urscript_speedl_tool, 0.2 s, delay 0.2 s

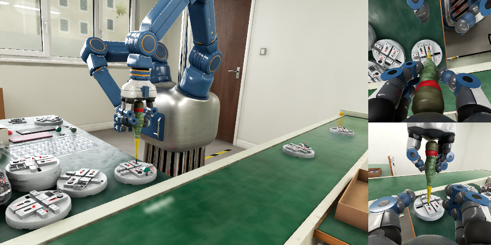R -159 226 851, 33 0 -95, -95 0 -33, 48, tips 0 -36 116, 15 34 118, -15 34 118. L -126 180 758, 0 100 0, 80 0 60, 20, tips 0 24 115, 16 -19 116, -16 -18 116. Camera 360, 2 24 97, 100 -8 0

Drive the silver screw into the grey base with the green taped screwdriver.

speedl(in_tool([0.000, 0.000, 0.000, 0.00, 0.00, 0.00]), a=5) # right
rq_move(147) # right
set_thumb([0.000, 0.000, 0.000]) # right
set_index([0.000, 0.000, 0.000]) # right
set_middle([0.000, 0.000, 0.000]) # right
speedl(in_tool([-0.002, -0.003, 0.004, 0.00, 0.00, 0.00]), a=5) # left
rq_move(246) # left
set_thumb([0.000, 0.000, 0.000]) # left
set_index([0.000, 0.000, 0.000]) # left
set_middle([0.000, 0.000, 0.000]) # left
